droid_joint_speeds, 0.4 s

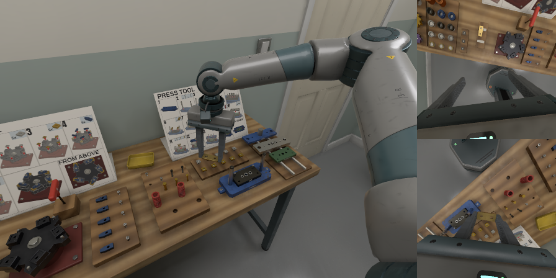R joints 112 43 -113 110 -77 78 105, 568 -228 991, 0 0 -100, 67 74 0, 55. L joints 110 76 -78 128 -65 111 -98, 390 402 1125, 0 0 -100, 41 -91 0, 128. Torso joints 683. Base. Camera 134 -33 1422, 73 -31 -61, -39 -92 0

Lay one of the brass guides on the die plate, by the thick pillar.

[0.06, 0.40, -0.26, 0.12, -0.16, -0.09, 1.13, 0.65, 0.00, 0.00, 0.00, -0.01, 0.00, 0.00, 0.00, 0.00, -0.001, 0.000, 0.000, 0.000]
